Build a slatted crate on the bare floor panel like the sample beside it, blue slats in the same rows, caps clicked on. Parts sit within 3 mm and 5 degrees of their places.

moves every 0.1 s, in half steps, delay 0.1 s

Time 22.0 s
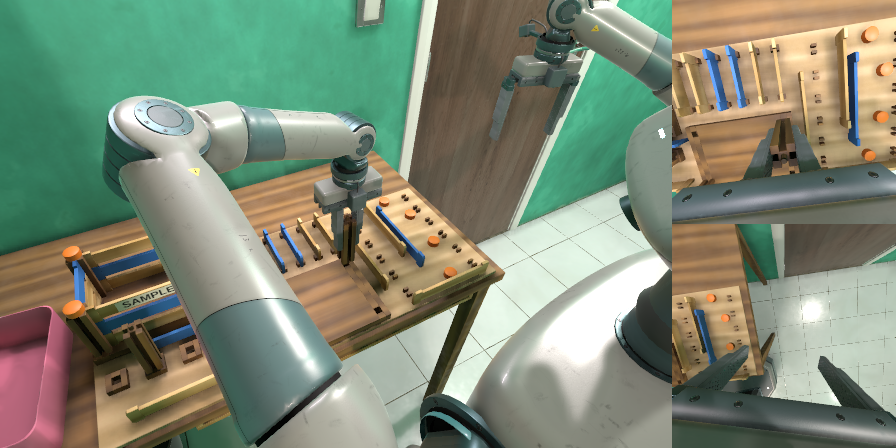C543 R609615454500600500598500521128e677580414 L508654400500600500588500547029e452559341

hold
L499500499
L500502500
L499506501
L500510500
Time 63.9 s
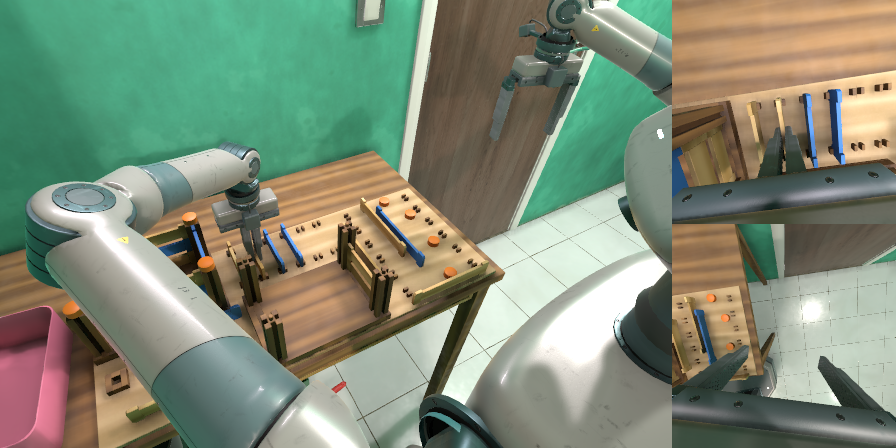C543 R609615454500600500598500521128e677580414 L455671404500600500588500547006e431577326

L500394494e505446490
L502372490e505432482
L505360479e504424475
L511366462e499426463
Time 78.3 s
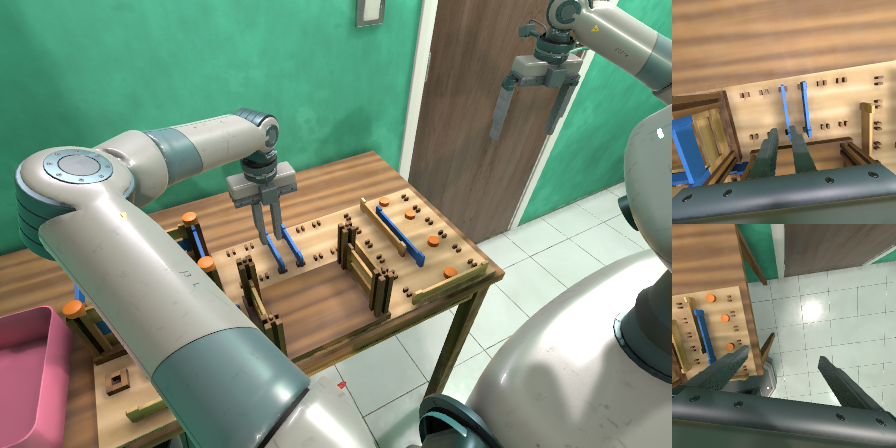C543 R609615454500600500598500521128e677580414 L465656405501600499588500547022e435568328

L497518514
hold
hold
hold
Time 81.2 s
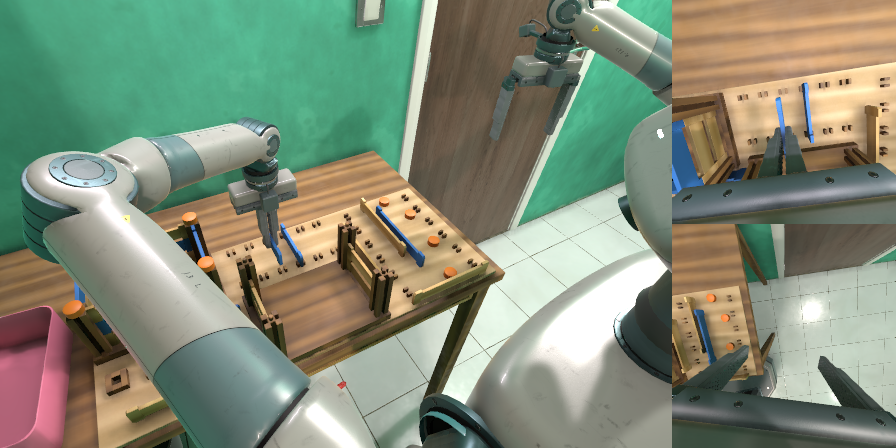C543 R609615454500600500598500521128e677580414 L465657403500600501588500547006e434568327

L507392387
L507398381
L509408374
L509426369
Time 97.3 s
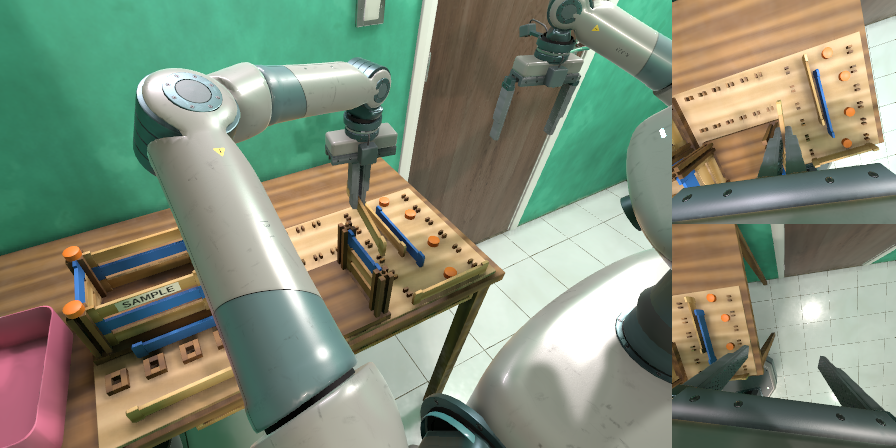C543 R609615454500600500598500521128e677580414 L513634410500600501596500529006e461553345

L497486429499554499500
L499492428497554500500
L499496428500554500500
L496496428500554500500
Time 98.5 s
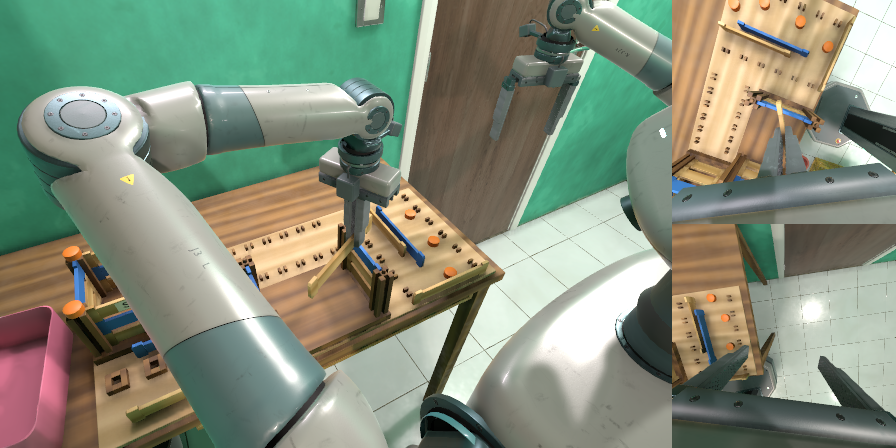C543 R609615454500600500598500521128e677580414 L511631378500600500583500444006e443552330

L497496429500554500500
L497498432499554501500
L497502432499552501500
L498510442497544500500e481512482
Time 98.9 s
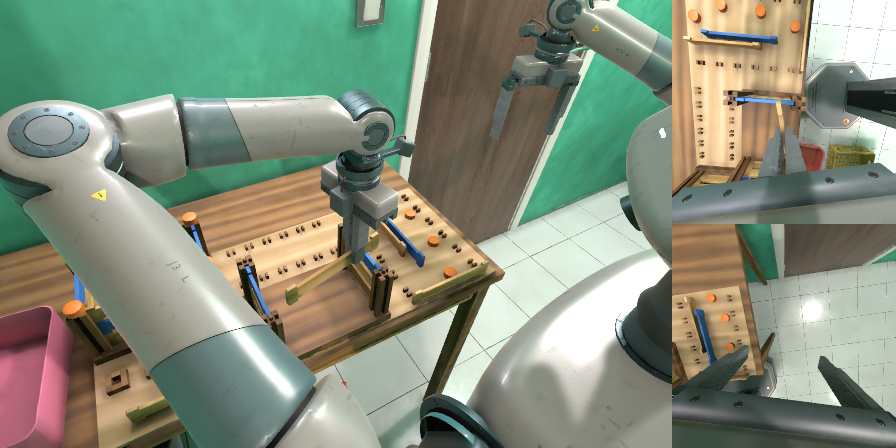C543 R609615454500600500598500521128e677580414 L511631368500600501563500423006e438553325

L498516453499534499500
L498518469
L499514482500512500500
L500508492
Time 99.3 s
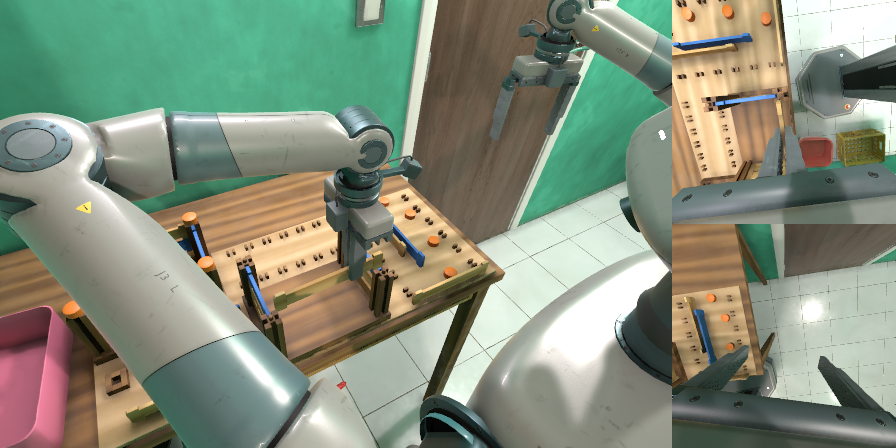C543 R609615454500600500598500521128e677580414 L510633361500600500549500413006e435555322

hold
hold
hold
L499502499
L499506499
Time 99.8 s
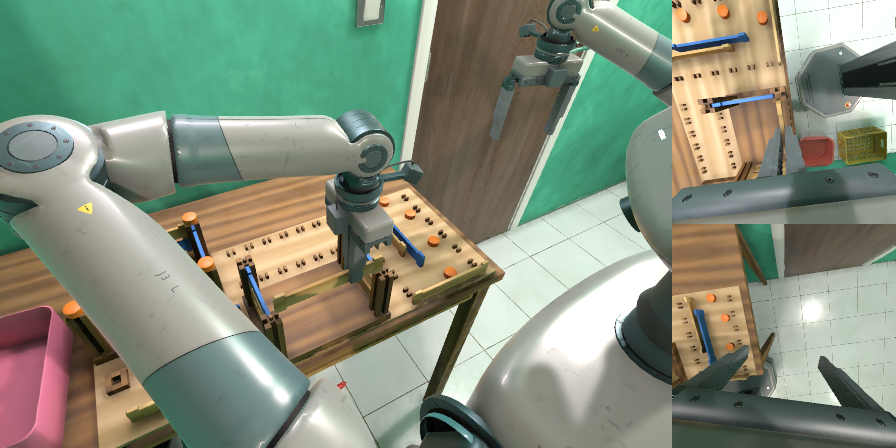C543 R609615454500600500598500521128e677580414 L510634361500600500547500412006e435556322

L499514499
L499518499
L499524499
L500526497
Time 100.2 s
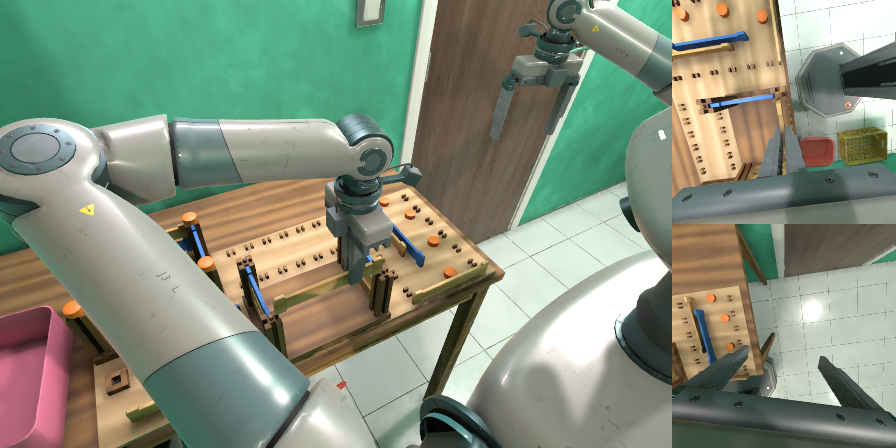C543 R609615454500600500598500521128e677580414 L510636361500600500547500412006e435557323

L500534497
L500544497
L500570497
L500596497
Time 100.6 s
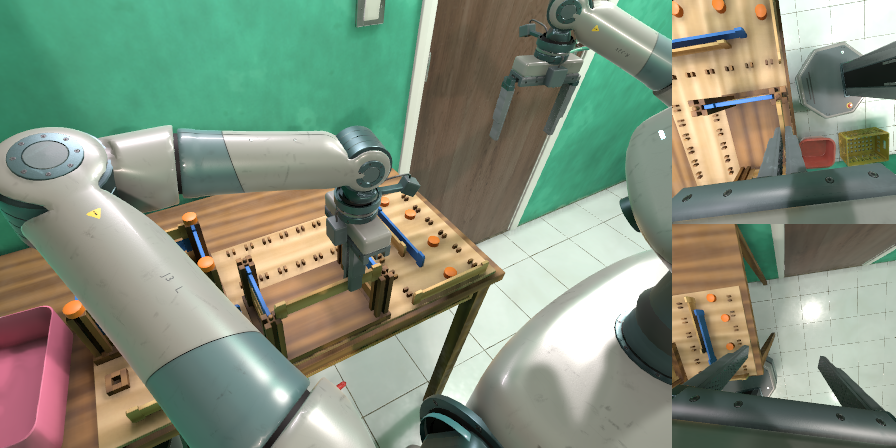C543 R609615454500600500598500521128e677580414 L510641361500600500547500412006e435560324

L499618496e498578527
L499624496e495582524
L499606496e501572521
L500578497e501558516
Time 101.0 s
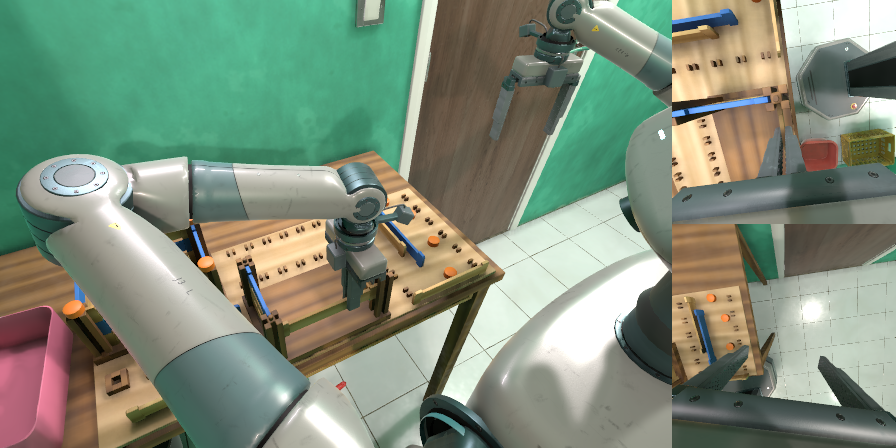C543 R609615454500600500598500521128e677580414 L510657361500600499547499412006e434571328

L500546497e500534508
hold
hold
hold
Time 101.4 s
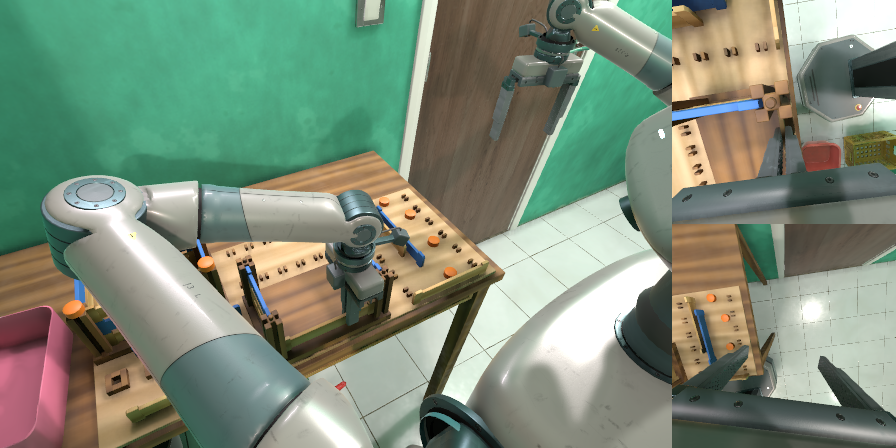C543 R609615454500600500598500521128e677580414 L510668361500600500547500412006e434578330

hold
hold
L500498497500500500516
hold
L500494497
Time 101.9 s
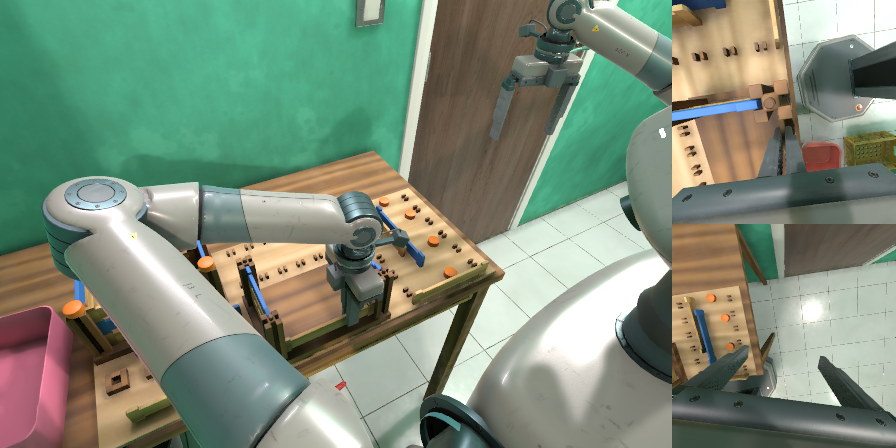C543 R609615454500600500598500521128e677580414 L510668361500600500547500412013e434578330

L500488497
L499466499
L499442499
L503410500
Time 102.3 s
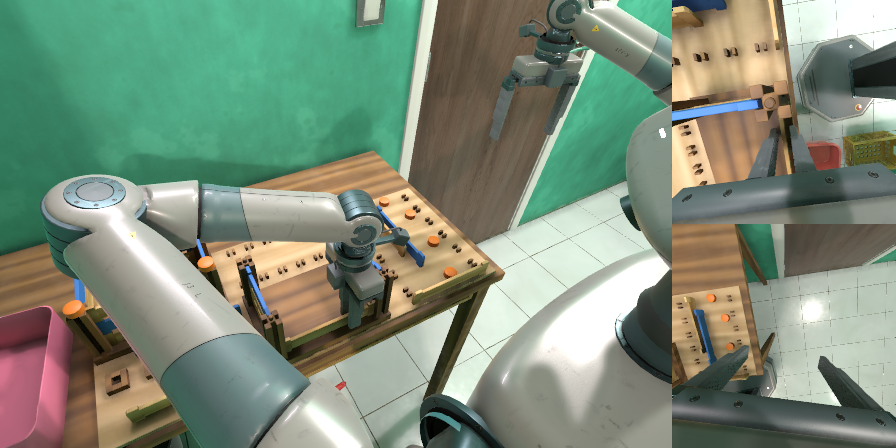C543 R609615454500600500598500521128e677580414 L510666361500600500547500412022e434577330

L510386502
L524374508
L539374516e534416507
L563392526e555426530
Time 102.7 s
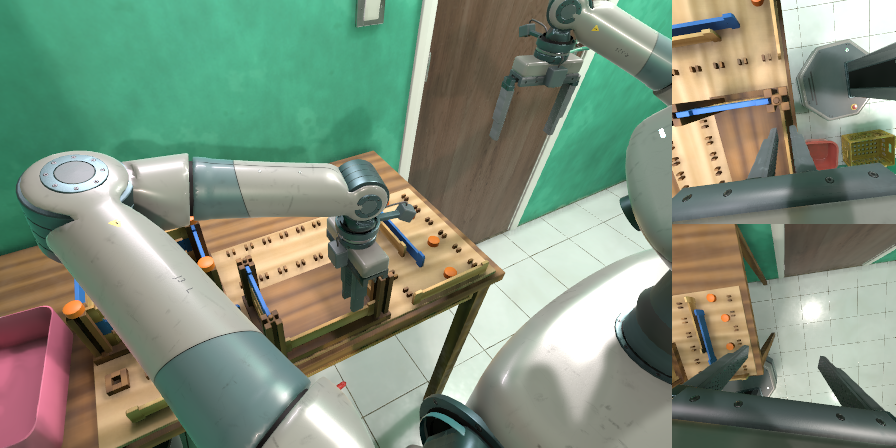C543 R609615454500600500598500521128e677580414 L511651362500600500547500412022e435567328

L581416537e572440551
L600452546e589464573
L611484552e600482585
L617518553
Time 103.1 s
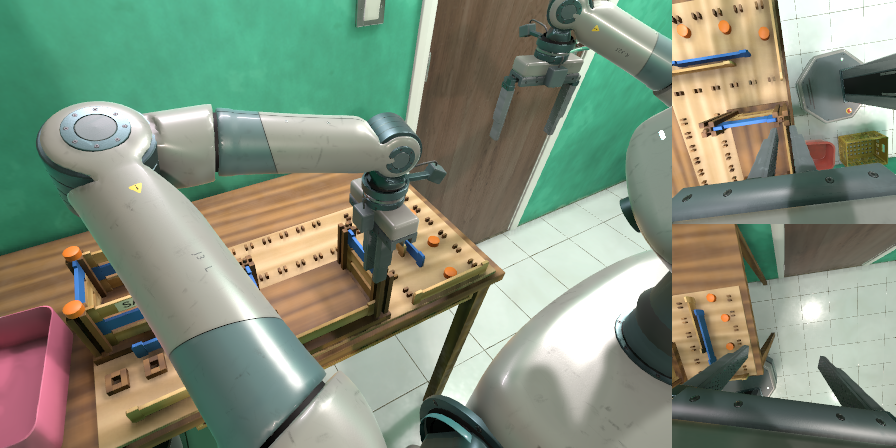C543 R609615454500600500598500521128e677580414 L522637367500600500547500412022e445556334

L615544554
L613566551
L608578549
L604584548
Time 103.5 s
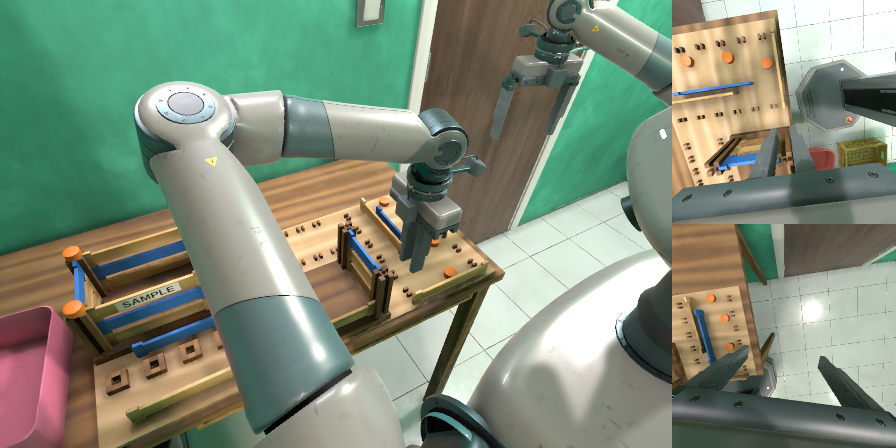C543 R609615454500600500598500521128e677580414 L541641375500600499547499412022e462558348

L599586545
L586578540
L570566531e572544540
L547544522
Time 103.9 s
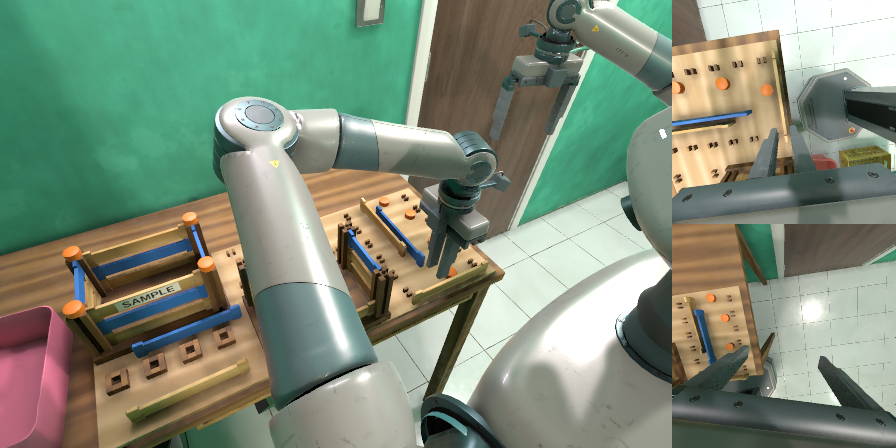C543 R609615454500600500598500521128e677580414 L556655382500600499547499412022e477568358

L528526512
L513512505
hold
hold
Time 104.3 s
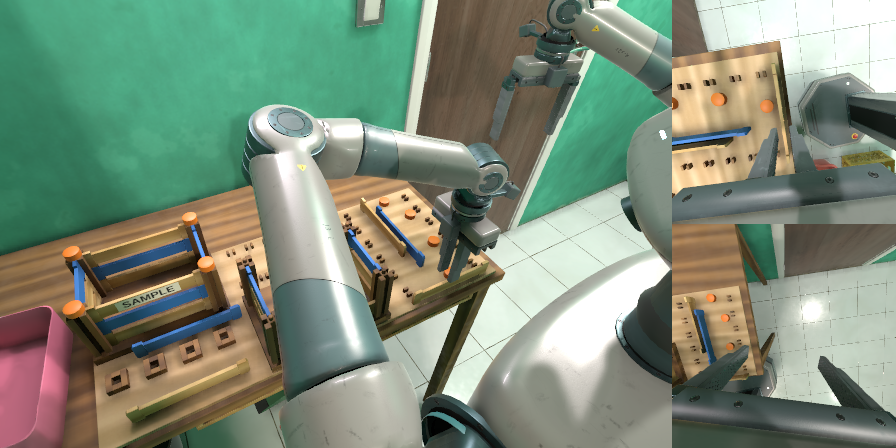C543 R609615454500600500598500521128e677580414 L563661385500600499547500412022e484571361

hold
hold
L500506497
L500518497
L500538500
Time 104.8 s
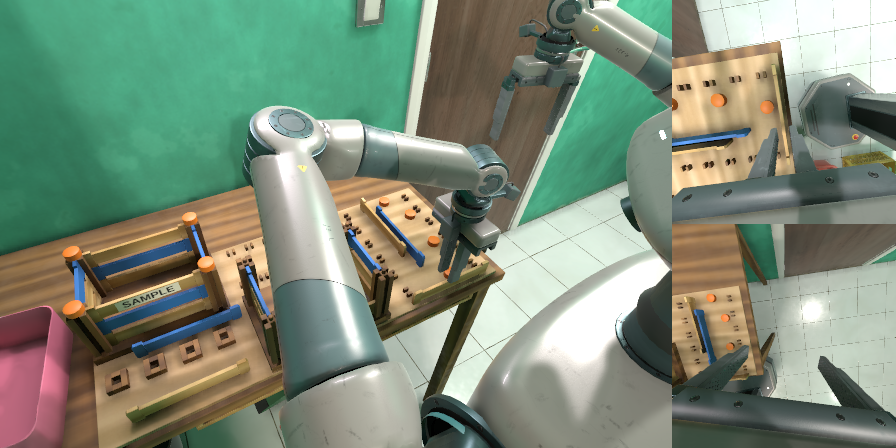C543 R609615454500600500598500521128e677580414 L563661385500600500547500412022e484571361

L500554500
L500554500
L500544497
L500528497
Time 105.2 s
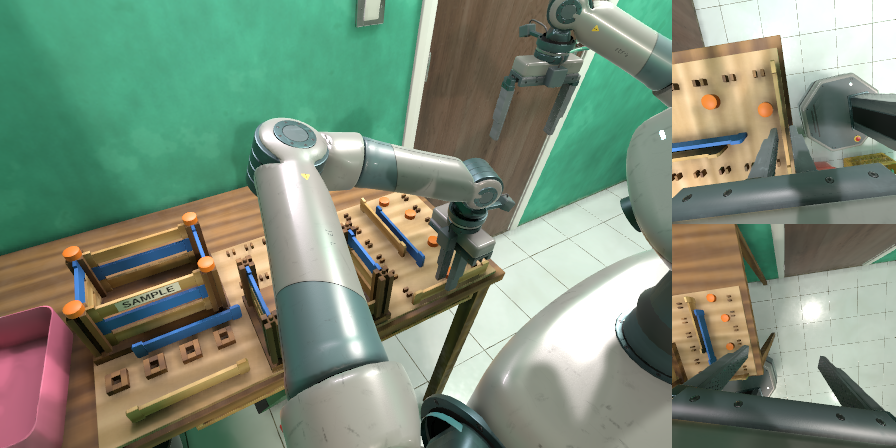C543 R609615454500600500598500521128e677580414 L563669386500600499547499412022e485576362

L500514497
hold
hold
hold
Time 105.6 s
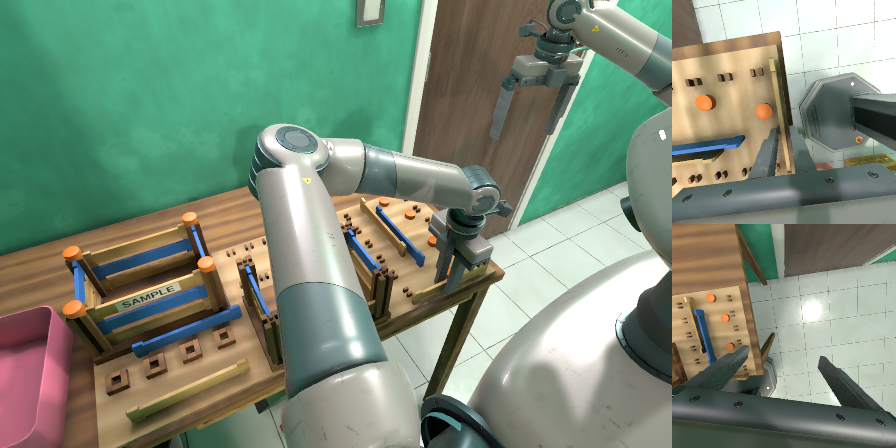C543 R609615454500600500598500521128e677580414 L563672386500600500547500412022e485578363

L500498497500500500478
hold
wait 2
L499496499
L499492499
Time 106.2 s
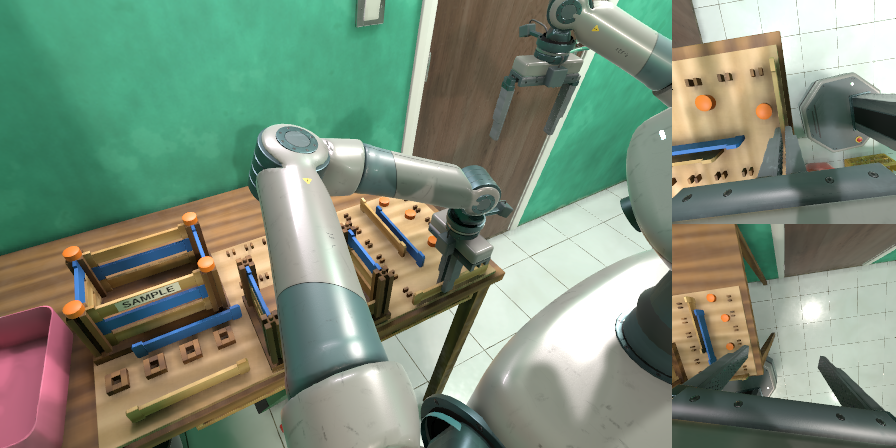C543 R609615454500600500598500521128e677580414 L563672386500600500547500412006e485579363

L496474498
L492450497
L482418495
L468390495e466432475
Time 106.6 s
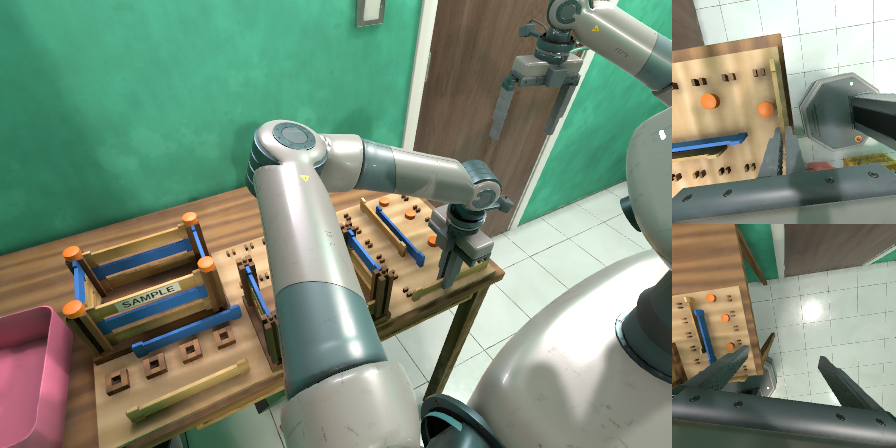C543 R609615454500600500598500521128e677580414 L562668386500600500547500412006e484577363

L452372495e455420466
L442362496e448418458
L429366494e438424451
L418376494
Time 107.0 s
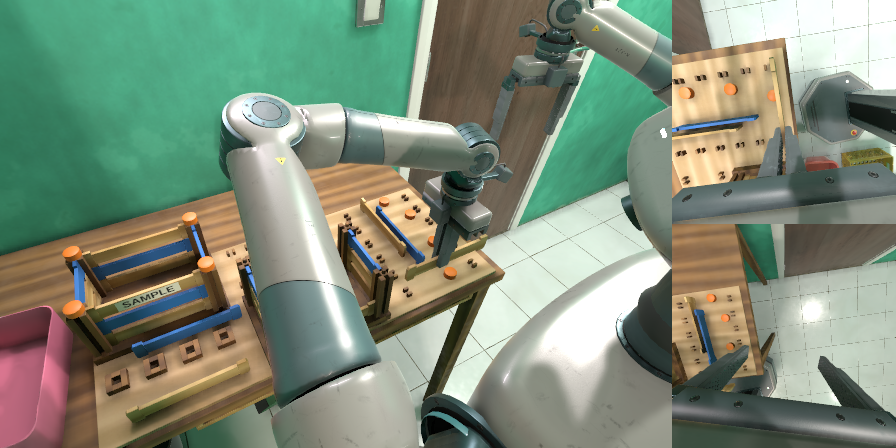C543 R609615454500600500598500521128e677580414 L555649386500600500547500412006e478565358

L401398493
L383426494
L366454493
L353474491
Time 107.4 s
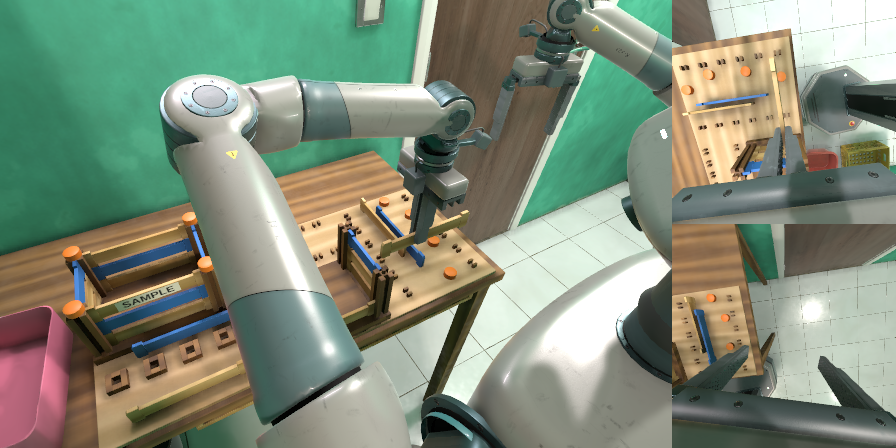C543 R609615454500600500598500521128e677580414 L540633386500600500547500412006e466557349

L346488490e395510422
L343492490e400512418
L343494490501500501500e406514416
L342494491e411518416
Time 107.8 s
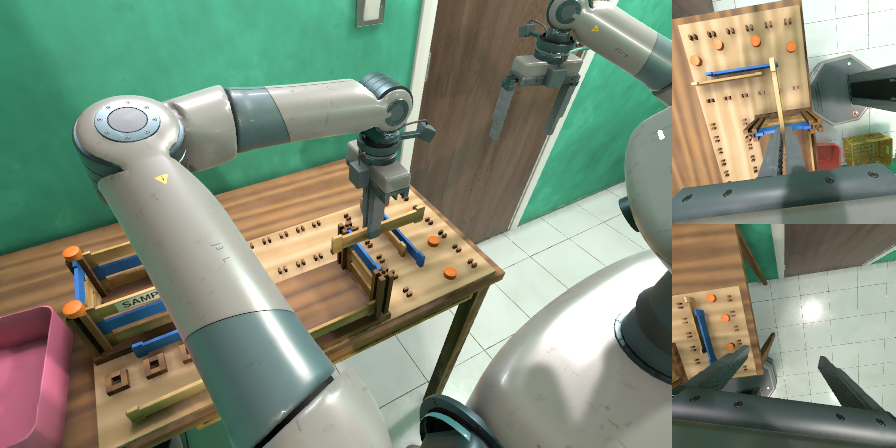C543 R609615454500600500598500521128e677580414 L516631385501600500547499412006e449558338

L345498491e418522418
L347500491e427524421
L362506492e439528431
L387512493e453524443
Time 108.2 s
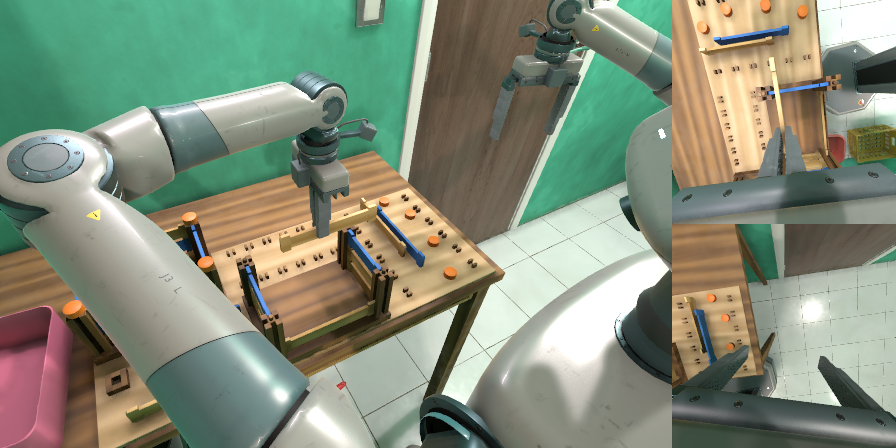C543 R609615454500600500598500521128e677580414 L492631385501600500547500412006e435560324

L420516493
L452514495
L476510498
hold
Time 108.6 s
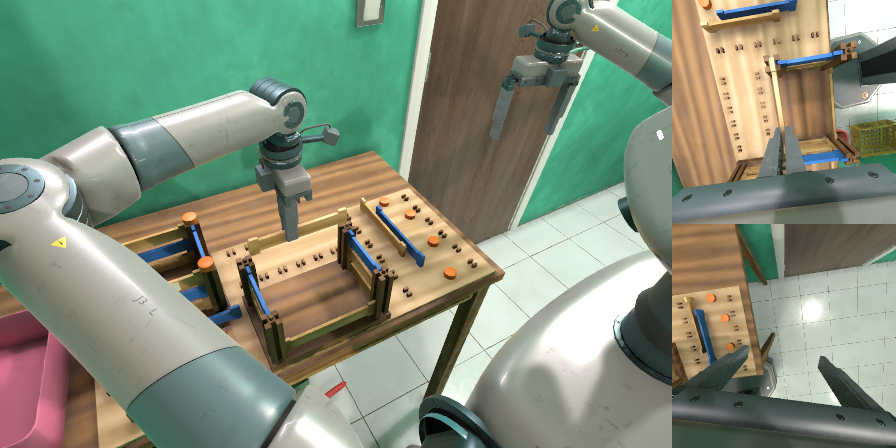C543 R609615454500600500598500521128e677580414 L480633385500600500547500412006e428564317

L497502497
hold
hold
L500502497
L499506499
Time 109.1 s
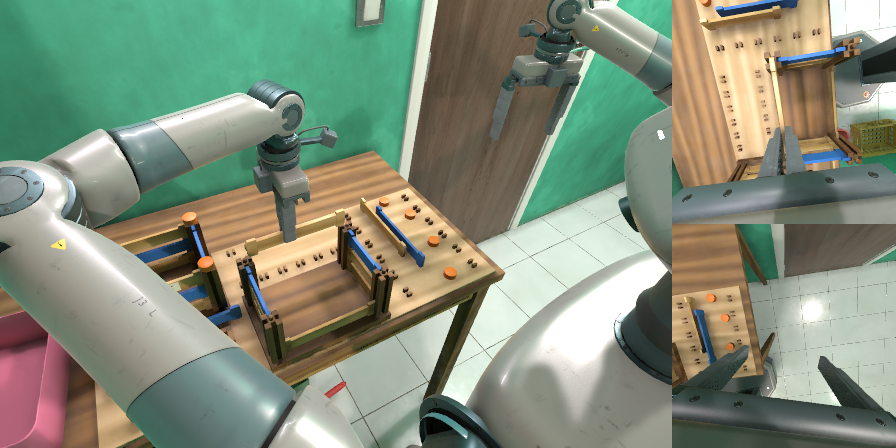C543 R609615454500600500598500521128e677580414 L479634385500600500547500412006e428564316

L499514499
L499520499
L500524497
L500526497
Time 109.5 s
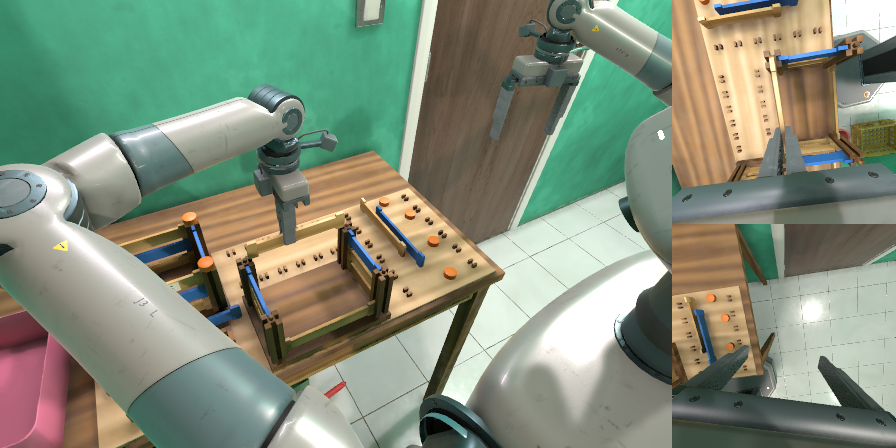C543 R609615454500600500598500521128e677580414 L479636385500600500547500412006e428565317

L500532497
L500542497
L499570496
L497598497e495556513
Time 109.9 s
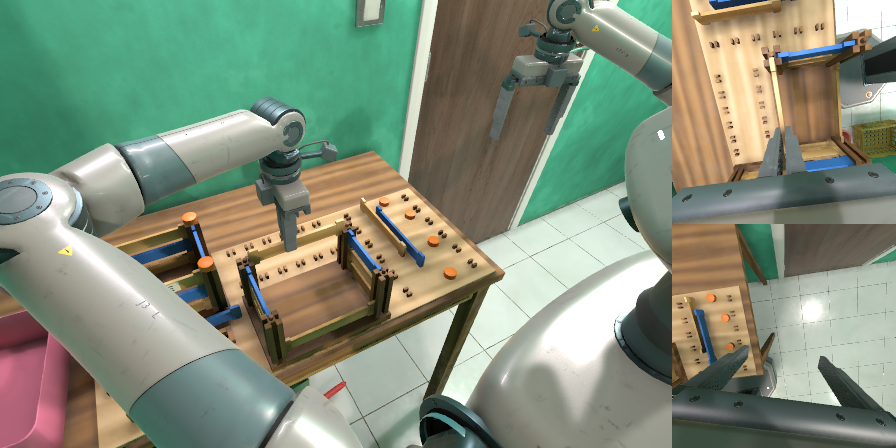C543 R609615454500600500598500521128e677580414 L479642385500600500547500412006e427568317

L497620497e494566511
L500624497
L500606497
L500578497
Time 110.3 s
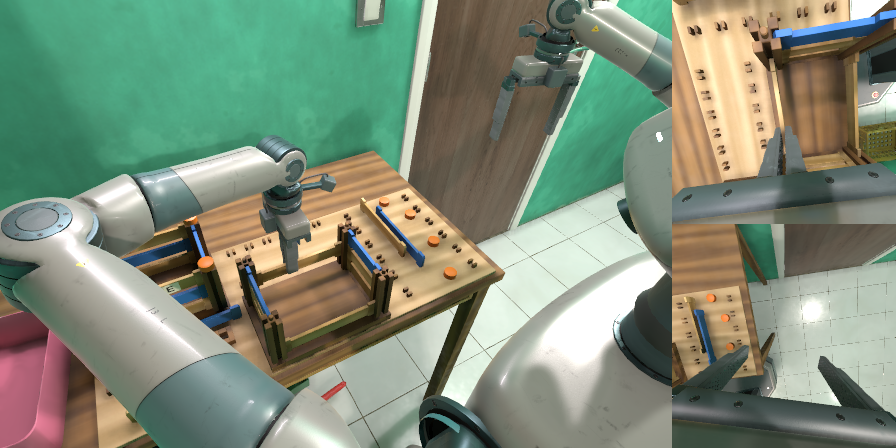C543 R609615454500600500598500521128e677580414 L479660385500600500547500412006e426577319

L500546497
hold
hold
hold
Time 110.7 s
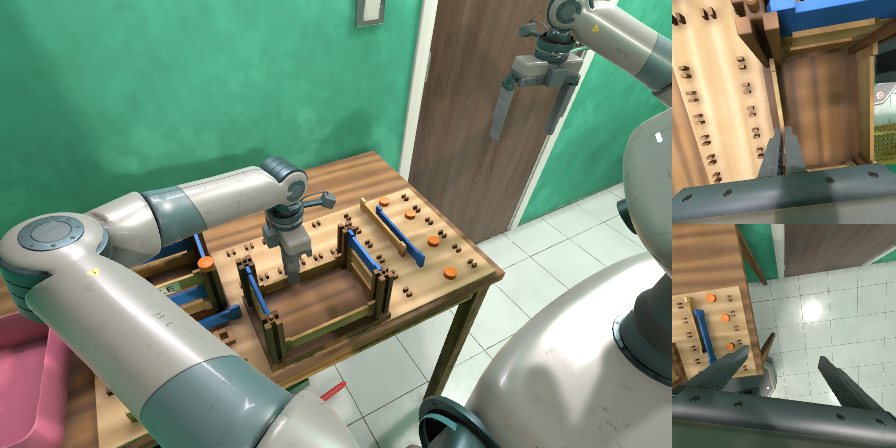C543 R609615454500600500598500521128e677580414 L479667385500600500547500412006e426583320

hold
L499498499
hold
hold
hold
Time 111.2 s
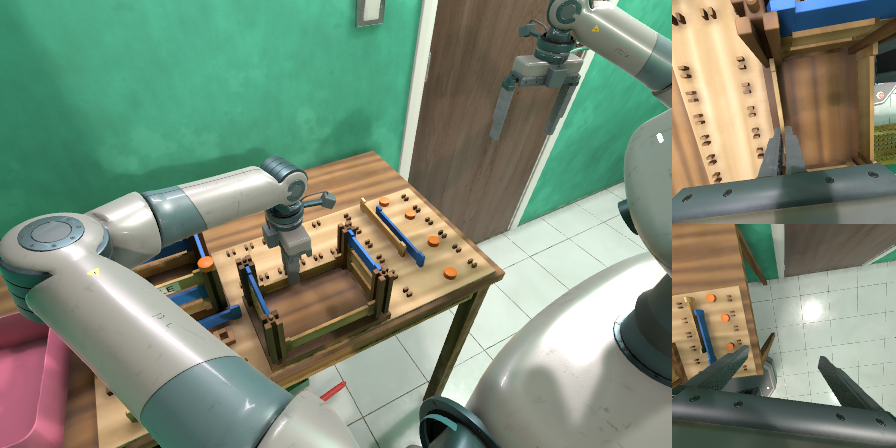C543 R609615454500600500598500521128e677580414 L479667385500600500547500412006e426583320

hold
L500498497
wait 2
L500498497500500500516
L500500497
L500502497
hold
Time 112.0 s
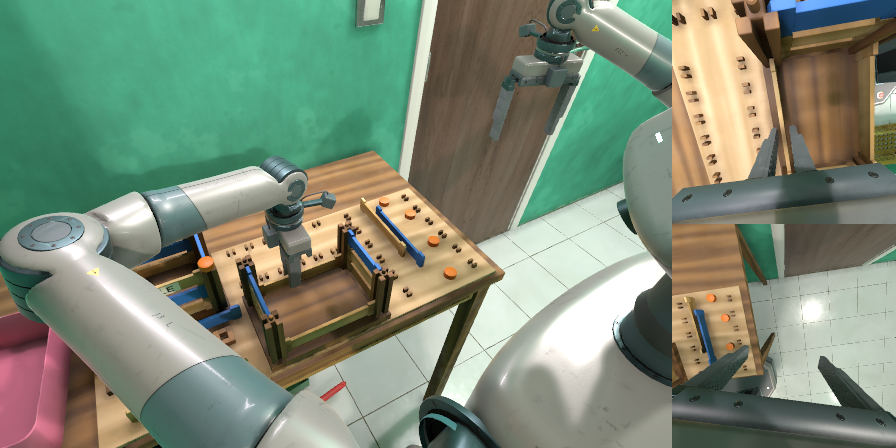C543 R609615454500600500598500521128e677580414 L479667385500600500547500412022e426583320

hold
L500498497
L500492497500498500494
L499476496
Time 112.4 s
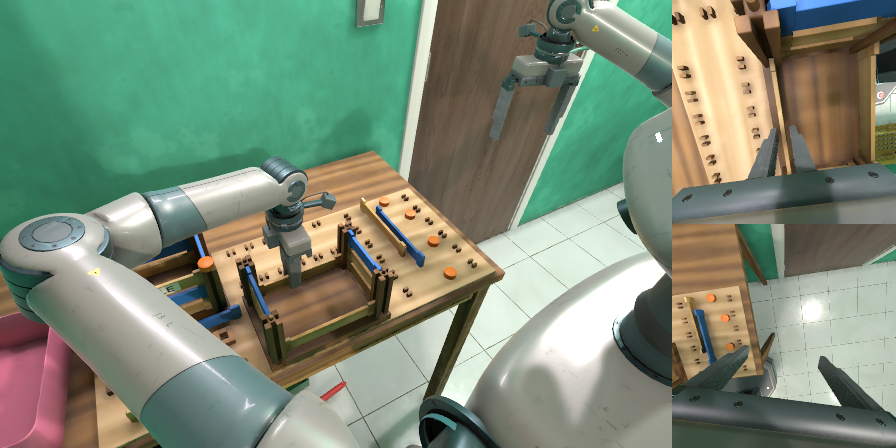C543 R609615454500600500598500521128e677580414 L479668385500600500547500412022e426584320

L495454494
L488426490
L478400482
L464382473e485436454
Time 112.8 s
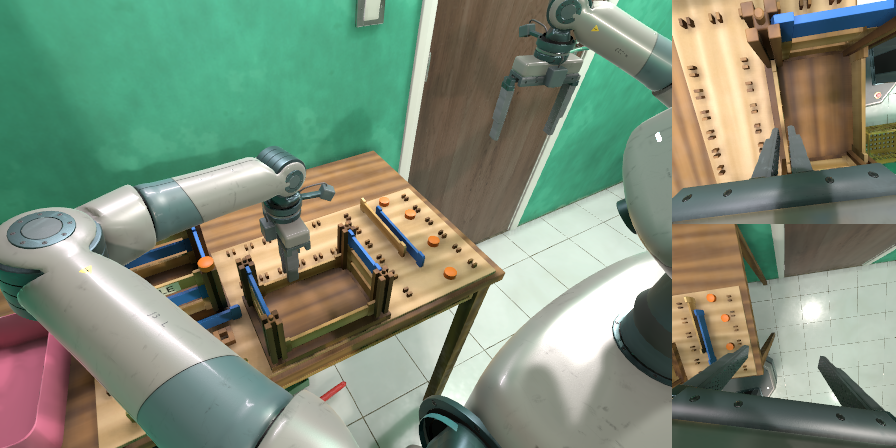C543 R609615454500600500598500521128e677580414 L478661384500600500548500412016e426581319

L450376464e481432441
L437384455
L424398445
L410424436
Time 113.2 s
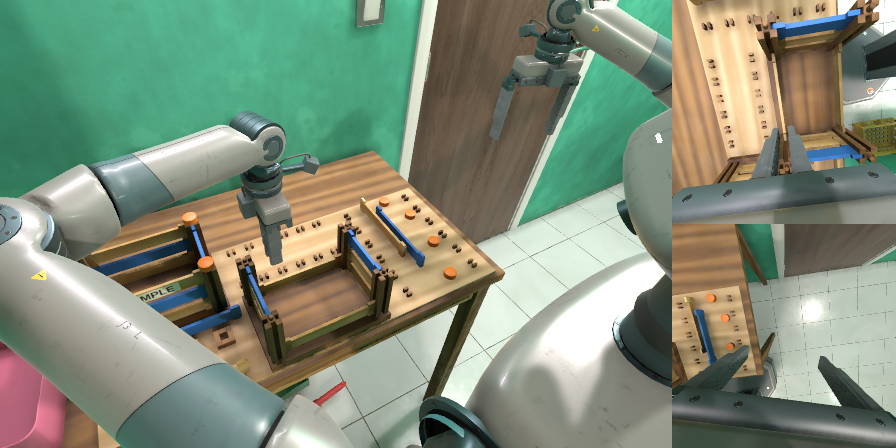C543 R609615454500600500598500521128e677580414 L470642380500600501548500412016e423571310

L398448428
L387470422e462502391
L381484419e465510388
L380498418e469516390
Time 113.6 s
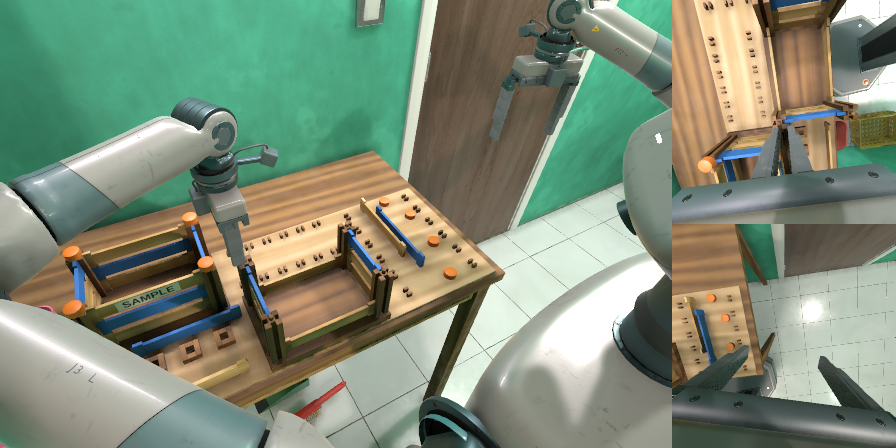C543 R609615454500600500598500521128e677580414 L454634369500600500548500412016e416568295

L384514419
L398538428
L417562440
L441578457
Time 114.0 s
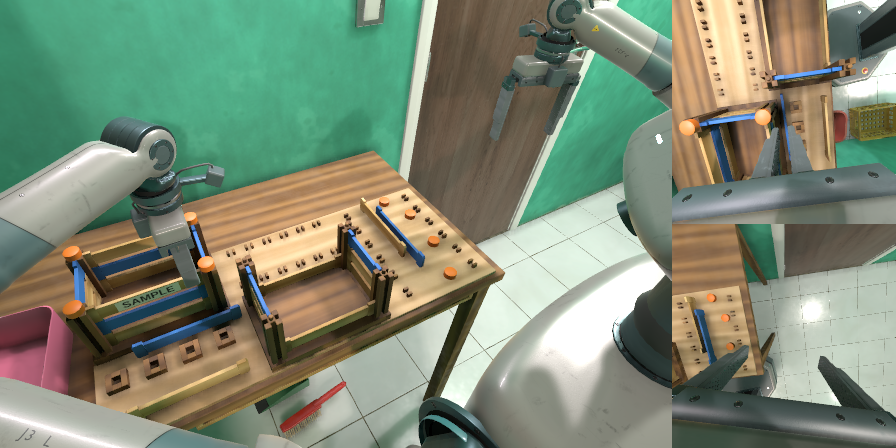C543 R609615453500600500598500521128e677580414 L437637358501600500548500412016e411572278

L464582473
L482568487
L493548493
L499526496
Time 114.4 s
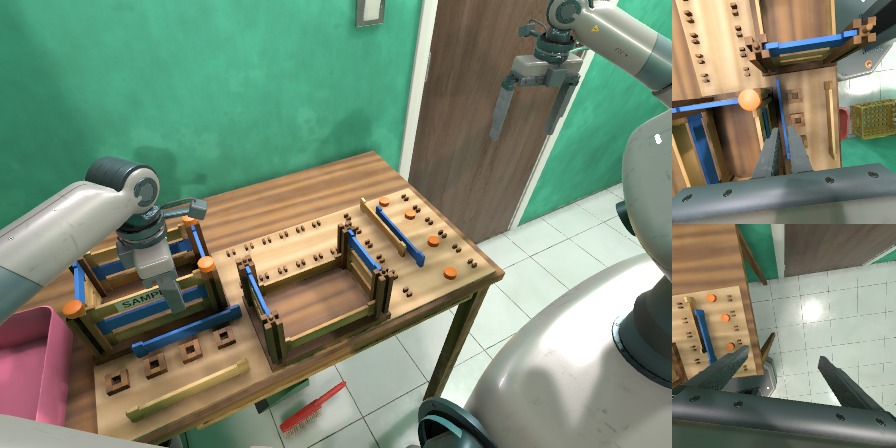C543 R609615453500600500598500521128e677580414 L430649354500600500548500412016e409579272

hold
hold
hold
L501502499
L500514500e501500510
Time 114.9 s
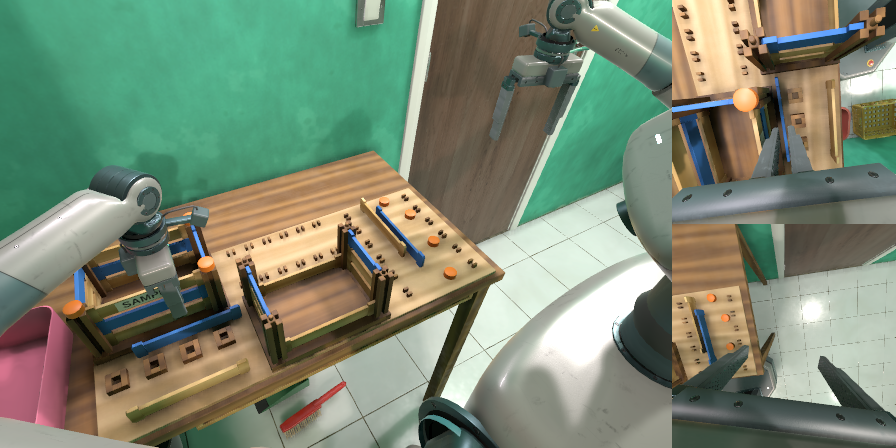C543 R609615453500600500598500521128e677580414 L430651354500600500548500412016e409580271

L501532501500502500500
L501564501
L501590501
L501590499
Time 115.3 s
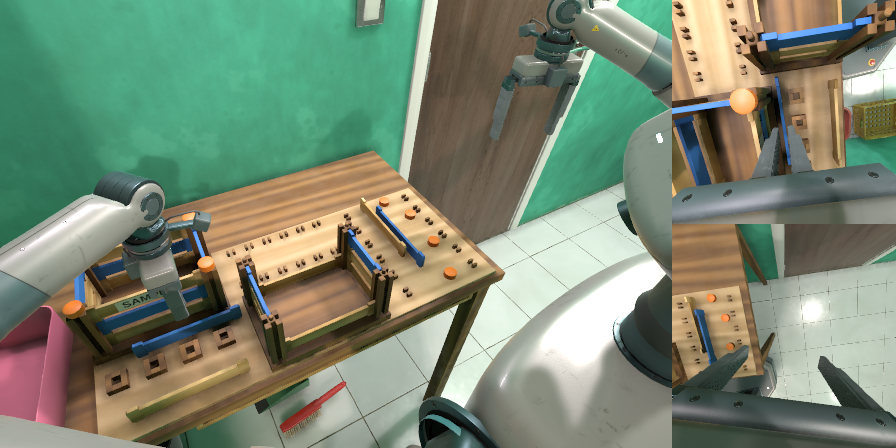C543 R609615453500600500598500521128e677580414 L430655354500600500547500412016e409581272

L501574499
L500546497
L500526497
hold
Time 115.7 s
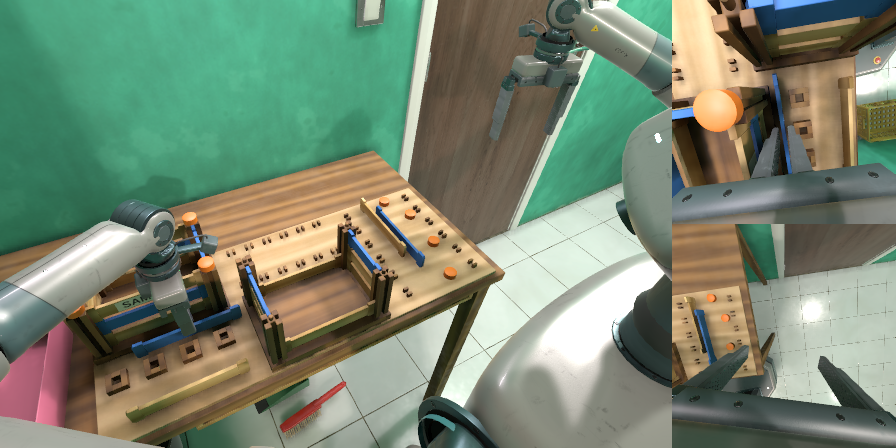C543 R609615454500600500598500521128e677580414 L430668354500600500547500412016e409587273

hold
hold
L501498499500500500484
hold
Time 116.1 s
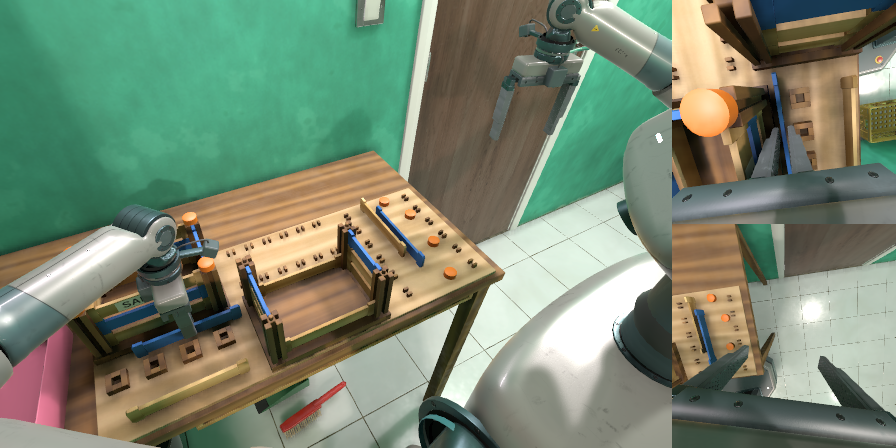C543 R609615453500600500598500521128e677580414 L430670354500600500547500412016e409588273

hold
hold
hold
L500494497
L500486497
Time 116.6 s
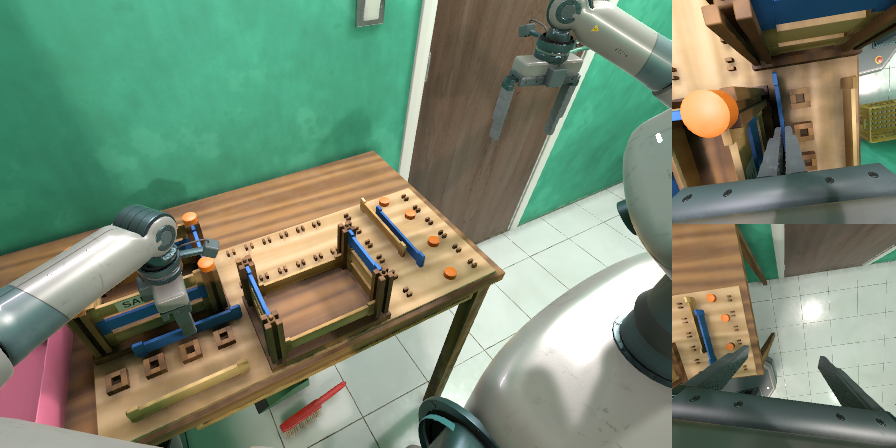C543 R609615453500600500598500521128e677580414 L430670355500600500547500412006e409588273

L500466497e501480501
L500440497
L500408497
L500382500
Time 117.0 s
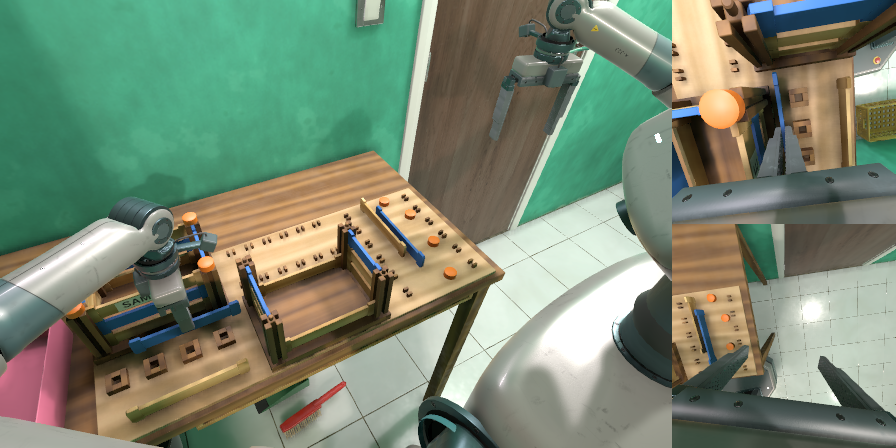C543 R609615454500600500598500521128e677580414 L430664354500600500547500412006e409586273

L501364499
L503358500e508438503
L511364503e511436512
L525376512e513438523
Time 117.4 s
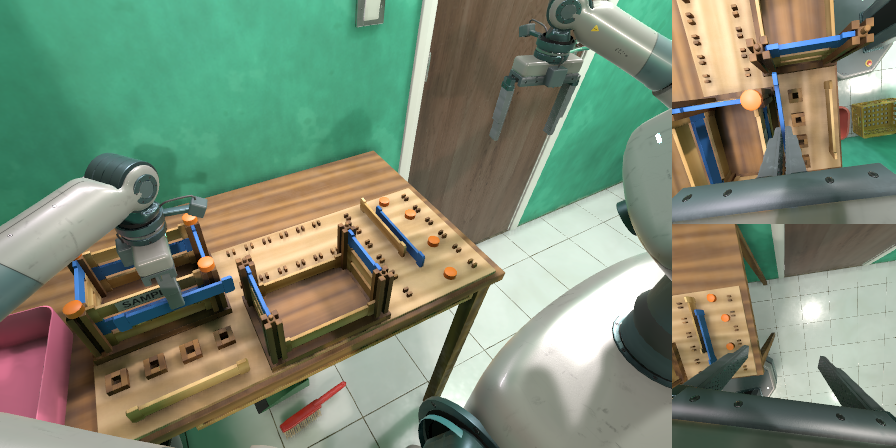C543 R609615453500600500598500521128e677580414 L430644355500600500547500412006e409578272

L548406529e515448546
L572434545
L597462560
L612480571
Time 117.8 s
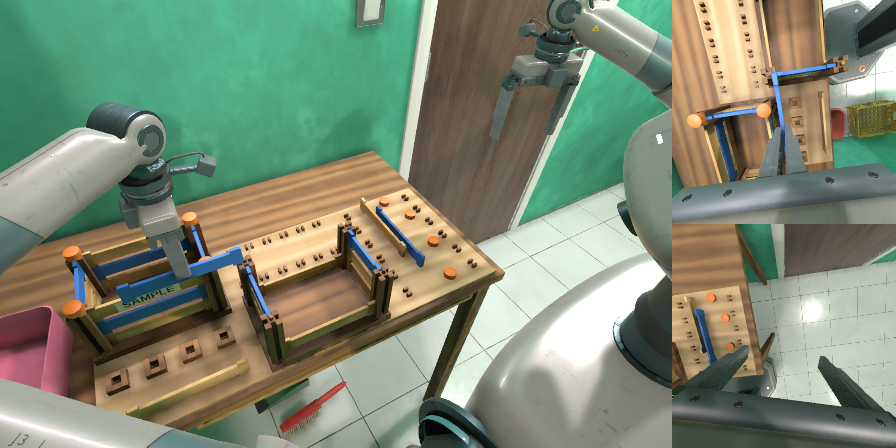C543 R609615453500600500598500521128e677580414 L438630359500600500547500412006e412569277

L622490575e534474613
L624496578e541476618
L624496578e546478618
L624498578e552482618
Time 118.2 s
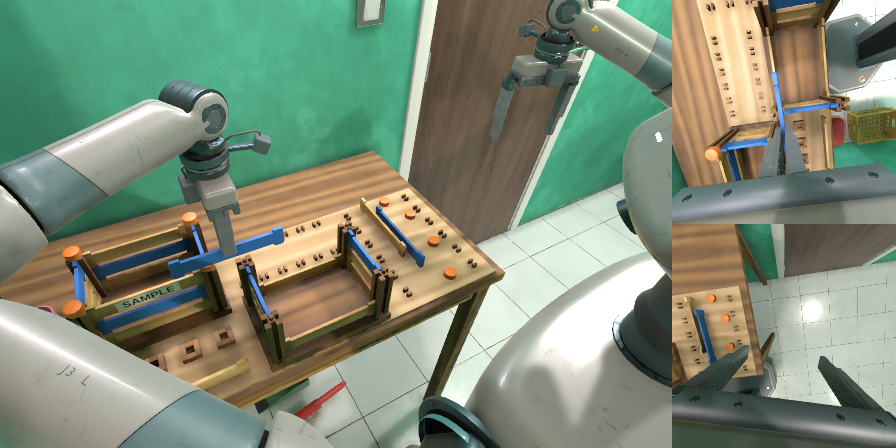C543 R609615454500600500598500521128e677580414 L457628371500600499547500412006e417565293

L622502575e556484614
L613506569
L594512557
L573518544
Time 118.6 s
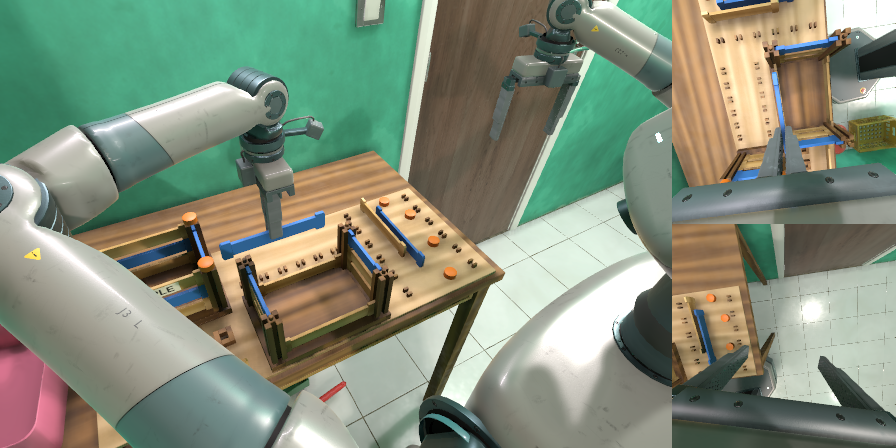C543 R609615454500600500598500521128e677580414 L475629383500600499547499412006e426561311

L546516526
L525514512
hold
hold
